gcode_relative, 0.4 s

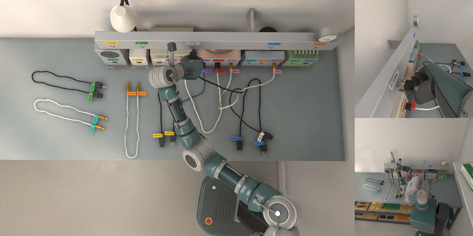R 420 -673 1081, 8 -63 -77, -100 -5 -6, 9, tips 17 31 124, 17 65 125, 6 45 63, -10 43 56, -22 42 50. Base. Camera 416 -284 2125, 2 -13 -99, -98 -18 0

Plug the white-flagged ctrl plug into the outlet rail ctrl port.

G91 G1 X1.3 Y-4.7 Z0.6 A-0.1 B0.6 C0.1 S0.0
